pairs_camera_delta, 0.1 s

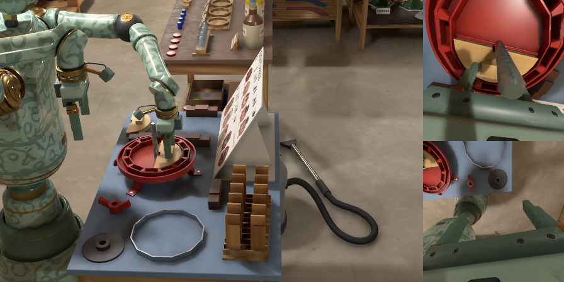R -314 -45 1472, 4 84 53, 4 53 -85, 110. L -129 24 1888, 4 85 53, 9 -53 84, 58. Base. Camera 1915, -4 -84 -53

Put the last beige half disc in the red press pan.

R: position x=+0 y=+0 z=+0 | L: position x=-2 y=-38 z=-24 | base forward=+0 left=+0 turn_left=+0.0
